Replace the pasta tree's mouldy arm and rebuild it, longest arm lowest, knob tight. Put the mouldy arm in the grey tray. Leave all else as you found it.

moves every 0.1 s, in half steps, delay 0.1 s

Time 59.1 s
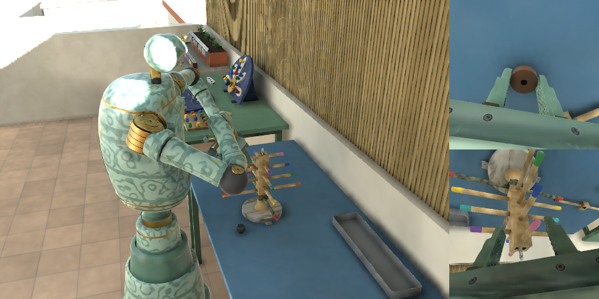C526 R513695630540584537431500573059e502668540 L490760729500600500552500586037e452650760

R522478521505536491500
R521478520505538491500
R519480519504536490500
R519480519504534490500
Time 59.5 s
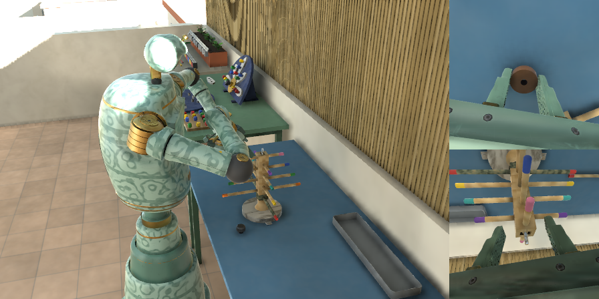C526 R518691634553580528454500589059e507663551 L490760729500600500551500586037e452650760

R514482516504528493500
R510486511503520495500
R506492506500512496500
hold
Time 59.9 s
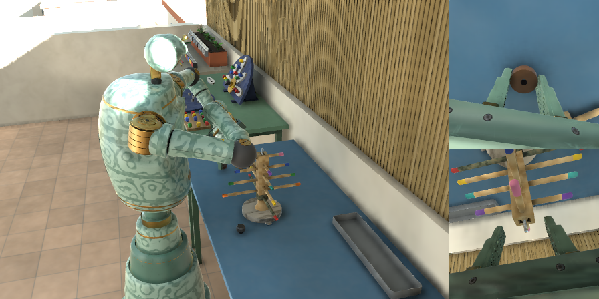C526 R521688638562577517474499597059e510656560 L490760729500600500552500586037e452650760

R498500499500500500500
hold
hold
hold
